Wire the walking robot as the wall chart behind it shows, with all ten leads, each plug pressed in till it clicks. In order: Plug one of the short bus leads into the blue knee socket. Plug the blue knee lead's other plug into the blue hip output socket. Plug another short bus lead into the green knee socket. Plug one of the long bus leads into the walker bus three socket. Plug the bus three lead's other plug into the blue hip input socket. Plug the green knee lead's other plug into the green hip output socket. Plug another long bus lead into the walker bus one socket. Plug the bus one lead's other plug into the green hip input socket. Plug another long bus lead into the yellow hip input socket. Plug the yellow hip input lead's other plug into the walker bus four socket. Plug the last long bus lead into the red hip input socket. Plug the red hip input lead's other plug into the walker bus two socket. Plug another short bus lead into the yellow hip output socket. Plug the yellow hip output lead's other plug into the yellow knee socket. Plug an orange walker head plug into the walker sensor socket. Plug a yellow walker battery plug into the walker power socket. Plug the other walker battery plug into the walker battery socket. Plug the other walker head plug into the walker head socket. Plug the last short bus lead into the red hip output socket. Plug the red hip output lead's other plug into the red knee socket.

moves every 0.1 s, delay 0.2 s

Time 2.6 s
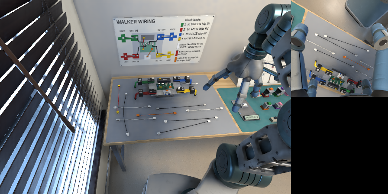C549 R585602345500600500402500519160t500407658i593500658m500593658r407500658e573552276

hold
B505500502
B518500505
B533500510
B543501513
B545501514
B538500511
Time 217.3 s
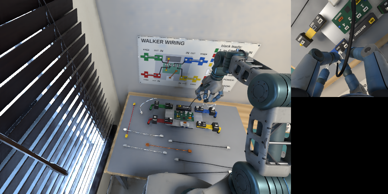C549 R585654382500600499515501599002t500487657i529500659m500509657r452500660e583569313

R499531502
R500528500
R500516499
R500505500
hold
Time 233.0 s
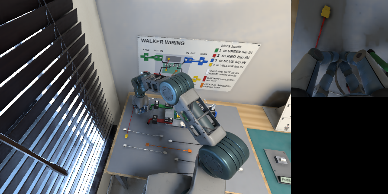C549 R491694388500600500586500449006t500486657i514500660m500511658r486500660e527591337

Ri461500471
hold
hold
hold
hold
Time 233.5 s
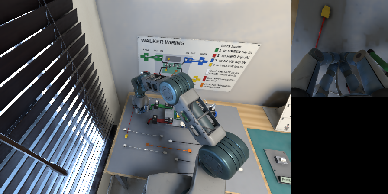C549 R491694388500600500586500449002t500488656i513500659m500510657r487500659e527591337

hold
Rt500520488i506500500r494500500
hold
Ri506500500
Ri506500500r494500500
Rt500519489i506500500r494500500
Ri507500501r494500500
Ri507500501r493500500
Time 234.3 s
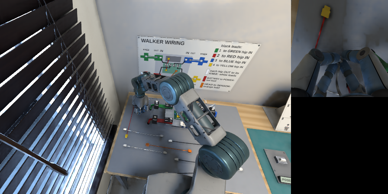C549 R491694388500600500586500449002t500489656i522500659m500510657r478500659e527591337

hold
hold
hold
R500492500501494500500r490500501
R500484500501488500500r490500501
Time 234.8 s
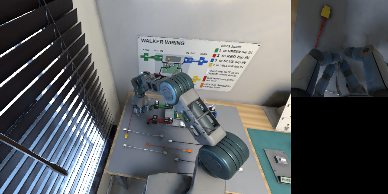C549 R491694388500600500587500450002t500489656i527500660m500510657r472500659e527591337

R500476500500482500500r490500501
R500473500499479500500r489500501
R500471500500477500500
R501471500500477499500
R503473499500477499500
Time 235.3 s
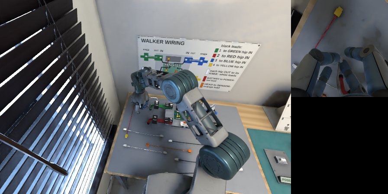C549 R491682388499600501598501480002t500489656i528500660m500510657r458500660e530585334

R507476498499476500500
R516482495499474500500e516491492
R525487493500472500500e522492489
R532493491500470500500
R535496491500470500500
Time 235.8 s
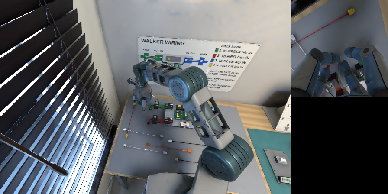C549 R499671385500600501595500532002t500489656i528500660m500510657r456500661e536580330

R536498491500470499500
R536498493499471499500
R534498499499472500500
R532499505499473500500
R530500511500474499500
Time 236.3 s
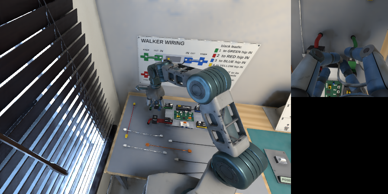C549 R516670382500600501568500573002t500489656i528500660m500510657r456500661e549575324

R528501514500475499500
R527501516500475500500
R526500516500476500500
R522497512500481500500
R515494509500487500500
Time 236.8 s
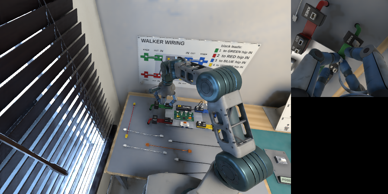C549 R533670390500600500524500597002t500489656i528500660m500510657r456500661e556576327

R507494505500493499500
hold
hold
hold
R500507499
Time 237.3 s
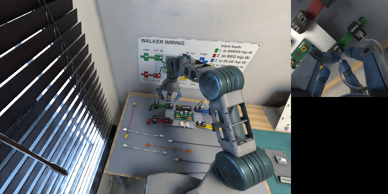C549 R536668392500600500515500599002t500489656i528500660m500510657r456500661e558576328

R499514499
R500515500500500501500
R500512500
R501509500
R500506500e501506501
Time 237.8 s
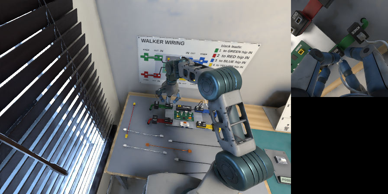C549 R536673391500600500515500599002t500489656i528500660m500510657r456500661e557578329

R500505500
R500506500
R499508500
R500509500
R500510500
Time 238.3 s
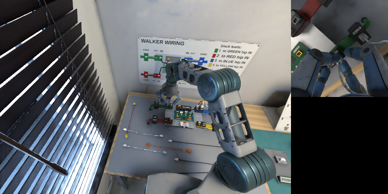C549 R536675392499600501515499599002t500489656i528500660m500510657r456500661e557580330

hold
hold
R499504499
R499499499
R500498499
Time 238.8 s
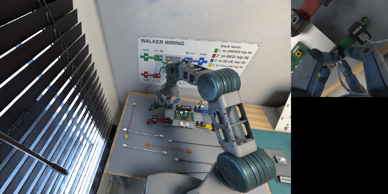C549 R536675392499600501515499599002t500489656i528500660m500510657r456500661e558580329

R501498499
R501500499
R500502500
R500505500
R500506500
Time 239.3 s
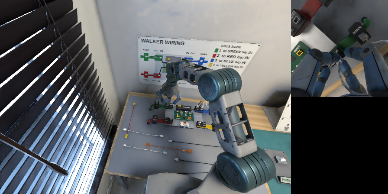C549 R536675391499600500515500599002t500489656i528500660m500510657r456500661e558579329

R500507499
R500508499
R500508500
R500507500
hold
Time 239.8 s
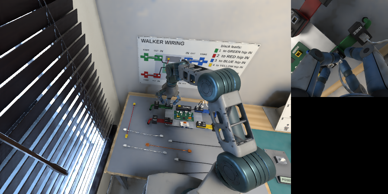C549 R536677392499600501515500599002t500489656i528500660m500510657r456500661e558580330

hold
R500502499
R500501499
R500501499
hold
hold
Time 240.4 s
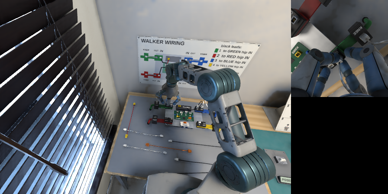C549 R536676391499600500515500599002t500489656i528500660m500510657r456500661e557580330

Rt500492498m500506500
hold
Rt500492498m500506500
Rt500489501m500506500
Rt500495502m500506499r499500499
R500499501t500497502i502500498m500505500r498500498
Rt500500502i503500499m500502501r497500498
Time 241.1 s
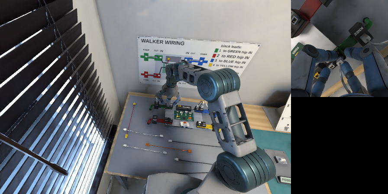C549 R536677391499600500515500599021t500477655i528500660m500517657r456500661e557580330

Ri503500498r498500498
Rt500500501
hold
hold
R500489500
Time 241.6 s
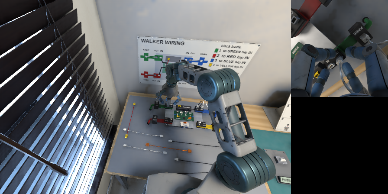C549 R536677391499600500515500599025t500476657i531500658m500520657r453500658e557580330

R500477500
R500466499
R500460500
R501457500
R501458500
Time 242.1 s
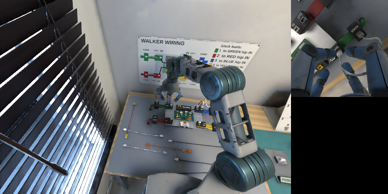C549 R536663391499600501515499599025t500476657i531500658m500520657r453500658e558575326

R500463500
R500472500
R500485500
R500495500
hold
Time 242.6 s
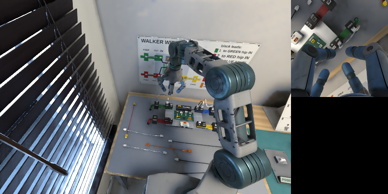C549 R536646391499600501515499599025t500476657i531500658m500520657r453500658e559570323

hold
B496500500
B484500500
B471500500
B468500500
B477500500
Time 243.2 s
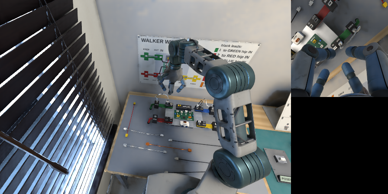C549 R536647391499600500515500599025t500476657i531500658m500520657r453500658e558570321

hold
hold
hold
hold
hold
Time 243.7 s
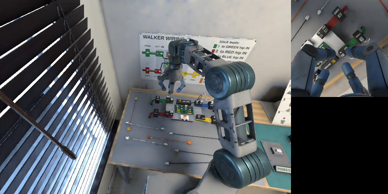C549 R536647391499600500515500599025t500476657i531500658m500520657r453500658e559570323

hold
Rt500487500i494500501m500498500r508500501
Rt500480503r506500502
Rt500480503i494500501r506500502
Rt500478502i492500499r506500502
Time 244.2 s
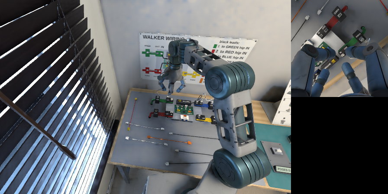C549 R536646391499600500515500599031t500469657i528500658m500519657r456500658e559570323

Rt500481500i492500499r507500501
Rt500482498i494500499r508500500
Rt500484497r509500499
Rr510500499
Rr510500499
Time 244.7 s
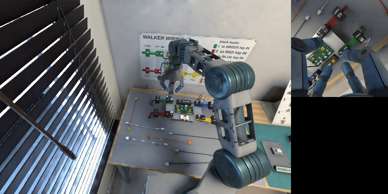C549 R536646391499600500515500599062t500438659i518500658m500518657r466500660e559570323

Rr510500498
Rr509500498
hold
R501500499500501500500
R508499493500504500500
